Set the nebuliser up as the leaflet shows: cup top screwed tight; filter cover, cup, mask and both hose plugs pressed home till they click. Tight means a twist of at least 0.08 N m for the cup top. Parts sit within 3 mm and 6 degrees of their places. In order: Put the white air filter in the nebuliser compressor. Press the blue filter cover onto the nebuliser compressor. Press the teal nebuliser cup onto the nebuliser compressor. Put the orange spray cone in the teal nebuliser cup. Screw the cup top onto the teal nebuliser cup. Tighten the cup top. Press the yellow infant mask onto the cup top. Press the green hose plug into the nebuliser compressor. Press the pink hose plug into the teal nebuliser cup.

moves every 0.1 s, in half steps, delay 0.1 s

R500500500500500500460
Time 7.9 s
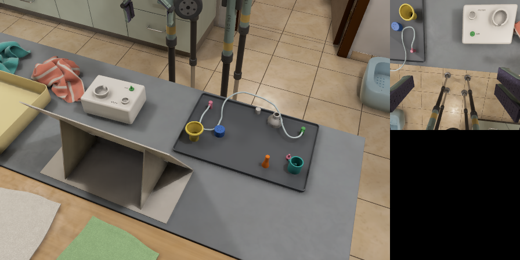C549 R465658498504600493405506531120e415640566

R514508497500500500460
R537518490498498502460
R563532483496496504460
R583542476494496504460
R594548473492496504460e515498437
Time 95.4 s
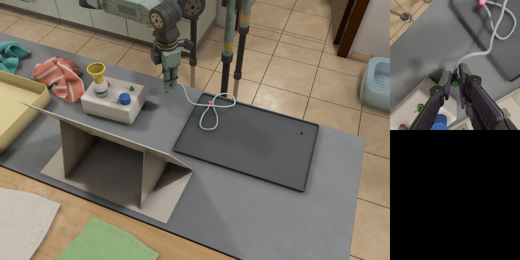C549 R476700476499600499553500415013e415658540

R445496513500462500500e483490549
R447494513500462500500e484498545
R445494513500464502500e484504541
R445494513500462502500e487492547
R445494513502462500500e488496545
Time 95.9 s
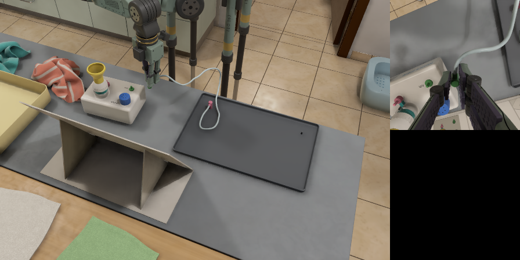C549 R461698480499600499579500439013e410657552

R449494513502464500500e488508535
R451496511500464502500e492500536
R457496512500466502500e496488538
R467496510500474500500e497494528
R476498507500484500500e497500518
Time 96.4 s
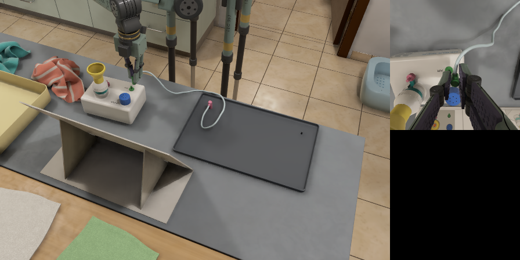C549 R450697483500600499594500465013e409657561

R486504501500492500500
R494508500
hold
hold
hold
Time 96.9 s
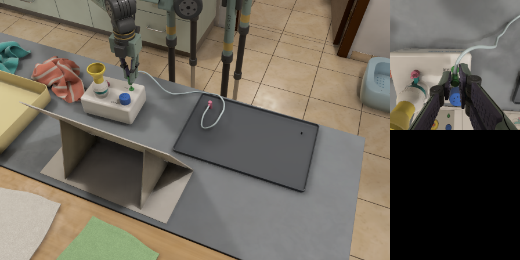C549 R448698484500600499595500469013e408658563

R502510500500500498500
R500520500502498498500
R500520502502498498500
R500512500
R500508500
R500508500
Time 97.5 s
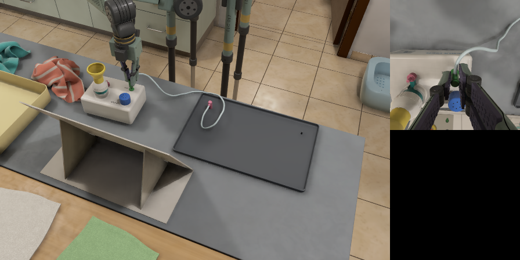C549 R448701484501600500595499470013e407660562

hold
hold
hold
R500512500
R500522500
R500526500
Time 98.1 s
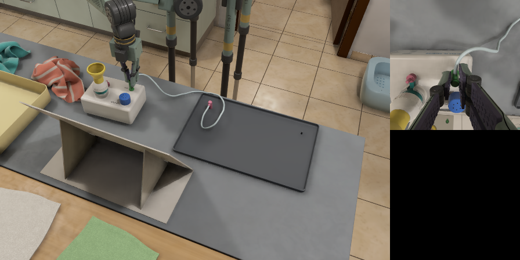C549 R448703484501600499595499470013e407661563

R500528498
hold
hold
R500508500
R500498500
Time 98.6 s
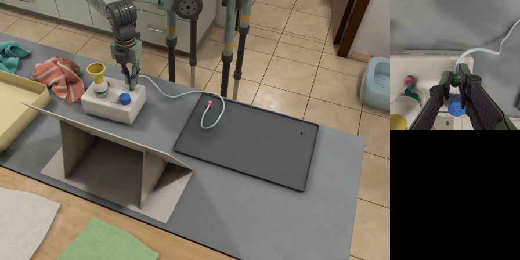C549 R448704484501600499595499470013e407662563

R500496500
hold
hold
R500498500500500500514
R500500500
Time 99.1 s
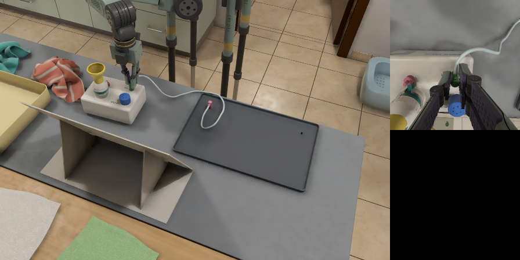C549 R448704484501600500595499470013e407661563

hold
hold
hold
hold
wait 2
R502478500
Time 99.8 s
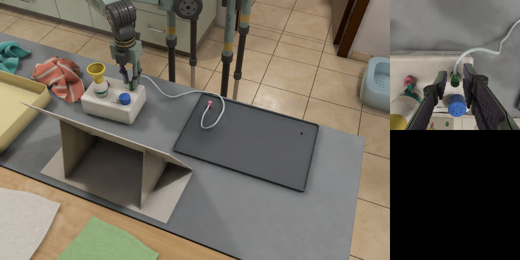C549 R448704484501600500595499470027e407661563

R508456498
R538452496
R573466492504502498500
R593486489506502498500
R597502487506502498500
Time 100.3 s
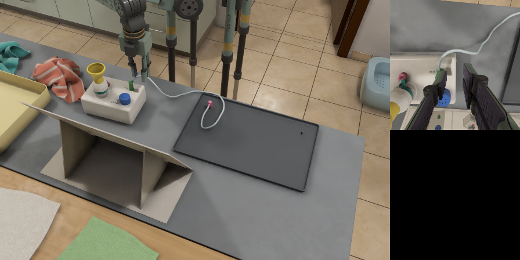C549 R461695482502600502595499469027e411655554

R599512487508502498500e530478433
R601518489508504496500e534480432
R599522489508504496500
R599526489508502496500
R595530487506502496500
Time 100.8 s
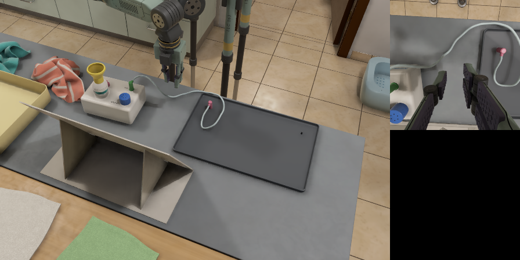C549 R487700479503599510594500466027e420650535

R595532489506502496500
R593536489506502496500
R587540491506504496500
R569540492504502496500e537510452
R546536494502502498500
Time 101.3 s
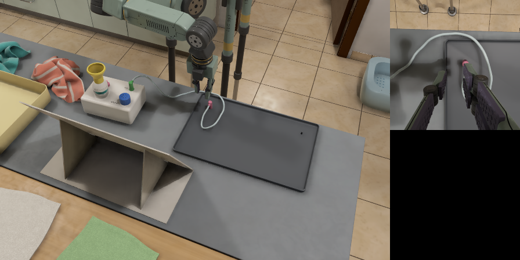C549 R510710476506599516593500464027e432652518

R522522497
R508508500500500498500
hold
R498500500
hold
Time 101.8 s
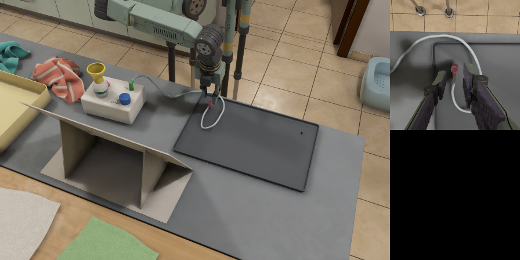C549 R513713476506598516593500464027e434653515

hold
R498514500500498492500
R496528500501498486500
R496534498
R500532498500500496500
R502530500
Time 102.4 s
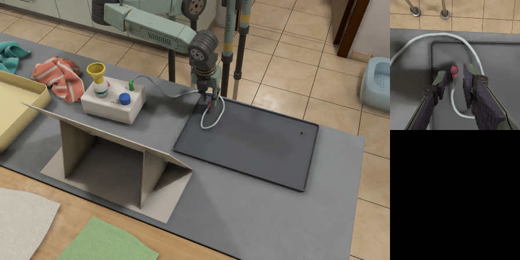C549 R513718476512598517593494465027e430659516

R500524500
R498516500
R500508500
hold
hold
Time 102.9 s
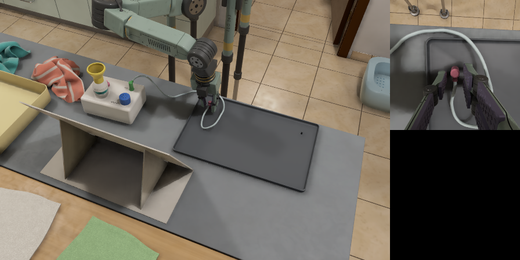C549 R513723476513598517593494465027e430661516

R500500500500500500473
hold
hold
hold
hold
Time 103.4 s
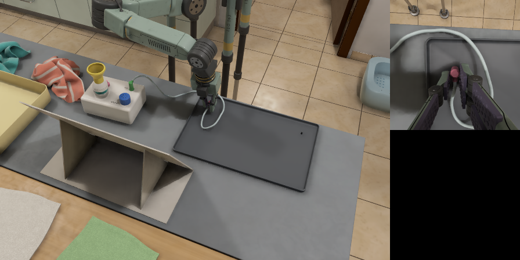C549 R513723476513598517593494465013e430661516

hold
hold
hold
R500480500
R498462502500504500500
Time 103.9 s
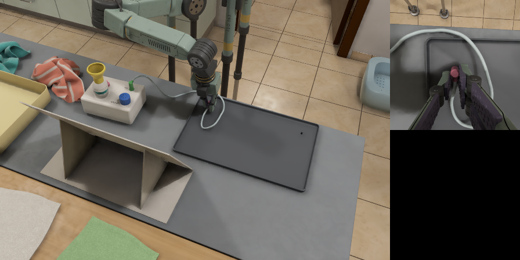C549 R513723476513598517593494465013e430661516

R492458504500512500500
R484466505500522500500
R478474507500530500500
R472478509500536502500
R468478508502538502500
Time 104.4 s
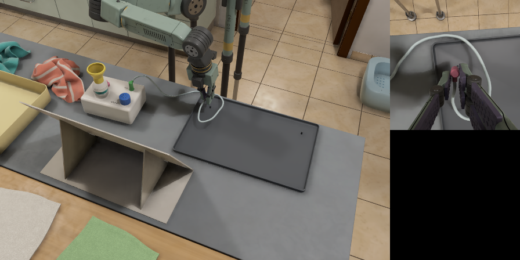C549 R509714477515598514586494449013e426655523

R467482510502538500500e472506535
R468484508500538500500e470512536
R466484508500538500500
R465484510502538502500
R463486510502538502500
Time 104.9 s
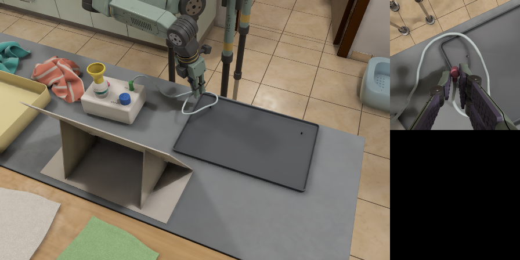C549 R500709479519598508563494422013e419654534

R463488510502538500500e480494545
R465488510500538500500e476516537
R463488510500538500500e478516537
R463490510502538502500
R463490510502538502500
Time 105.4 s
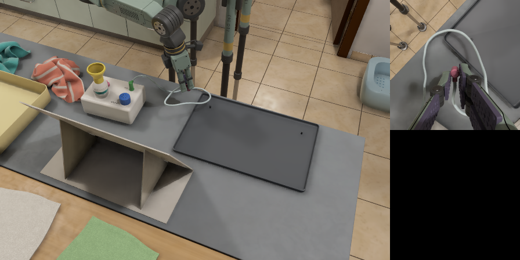C549 R490706482520598502532495405013e414655545

R463490510500538502500
R463490510500538500500
R463490510502538500500e486504541
R464490508502538500500e484520531
R462492508502538500500e488510535
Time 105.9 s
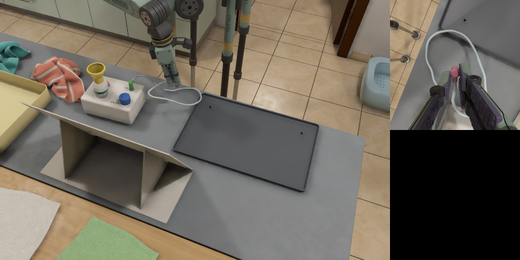C549 R481703485519598496496496400013e410654557

R464492508500538500500e494494542
R463490510500538502500
R463492510502538502500
R463492510502538500500
R461492510500538500500e492512536
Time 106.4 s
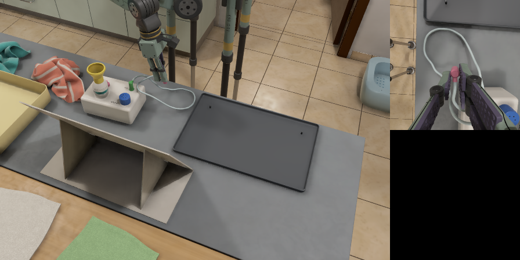C549 R471701487516598490462497408013e410651568

R461492510500538500500e490522530
R462494508502538500500
R462492508502538500500
R461492510500538500500
R461494510500538500500
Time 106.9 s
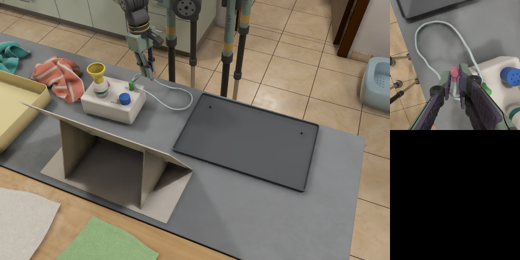C549 R461698490512598486432498426013e409652577

R462494508502538500500e502494530
R462494508502538500500e495514518
R462496508500538500500e495516520
R462496508500538500500
R461494510500538500500
